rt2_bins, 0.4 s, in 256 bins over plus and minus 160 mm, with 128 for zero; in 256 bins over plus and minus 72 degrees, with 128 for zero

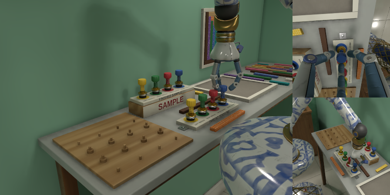R 455 -180 77, -1 0 -100, -92 39 1, 37, tips 0 -27 146, 23 13 147, -23 13 146. Base. Camera -80 468 314, 80 -51 -32, -54 -84 -4

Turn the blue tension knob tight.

0 128 128 129 128 128 203 186 128 128 128 128 128 128 128 128 128 128 128 128
